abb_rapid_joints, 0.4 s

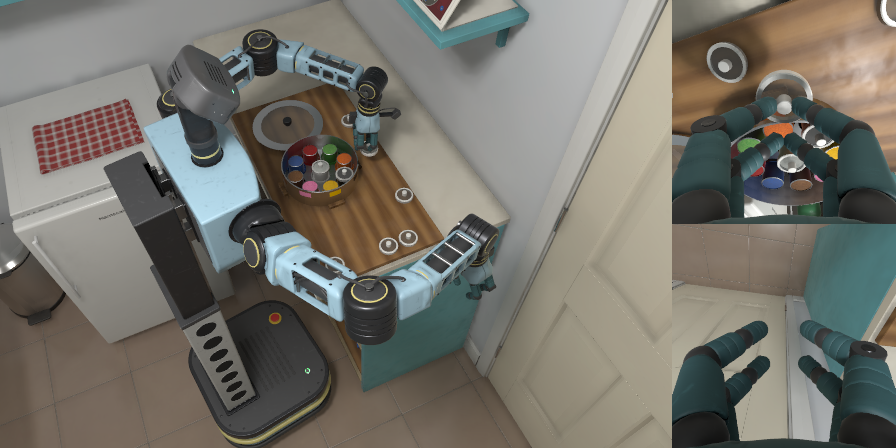R joints -24 109 13 101 -76 69 106, 456 -442 150, 11 0 -99, 0 100 0, 26, tips 19 -21 131, 19 21 131, -19 21 131, -19 -21 131. L joints 93 23 -97 79 -84 89 -58, 510 87 119, -9 4 -100, -41 -91 0, 10, tips 19 13 130, 19 -13 130, -19 -8 129, -19 8 129. Torso joints 753. Base. Camera -129 -873 1337, 28 51 -81, 85 -53 -4
T_ROB_R: MoveAbsJ [-23.7,109.4,13.3,101.1,-76.2,69.4,105.7], vmax, fine, tool0;
T_ROB_R: g_MoveTo 26.4;
T_ROB_R: Set_thumb [18.6,-21.2,130.9];
T_ROB_R: Set_index [18.6,21.4,131.0];
T_ROB_R: Set_middle [-18.6,21.4,131.0];
T_ROB_R: Set_ring [-18.6,-21.4,131.0];
T_ROB_L: MoveAbsJ [92.5,22.6,-97.4,79.0,-83.7,88.9,-58.3], vmax, fine, tool0;
T_ROB_L: g_MoveTo 10.1;
T_ROB_L: Set_thumb [18.6,13.2,130.0];
T_ROB_L: Set_index [18.6,-13.1,130.0];
T_ROB_L: Set_middle [-18.6,-7.6,129.0];
T_ROB_L: Set_ring [-18.6,7.6,129.0];
Set_torso [752.6];
Set_base [0.0,0.0,0.0];

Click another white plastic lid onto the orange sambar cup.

T_ROB_R: MoveAbsJ [-23.7,109.6,13.5,100.8,-75.9,69.6,105.4], vmax, fine, tool0;
T_ROB_R: g_MoveTo 26.2;
T_ROB_R: Set_thumb [18.6,-21.2,130.3];
T_ROB_R: Set_index [18.6,21.4,130.5];
T_ROB_R: Set_middle [-18.6,21.4,130.5];
T_ROB_R: Set_ring [-18.6,-21.4,130.5];
T_ROB_L: MoveAbsJ [93.6,36.9,-98.3,102.2,-83.8,87.9,-43.0], vmax, fine, tool0;
T_ROB_L: g_MoveTo 0.0;
T_ROB_L: Set_thumb [18.6,11.3,129.5];
T_ROB_L: Set_index [18.6,-9.1,128.7];
T_ROB_L: Set_middle [-18.6,-6.8,128.8];
T_ROB_L: Set_ring [-18.6,6.8,128.8];
Set_torso [750.0];
Set_base [0.0,-0.1,0.0];
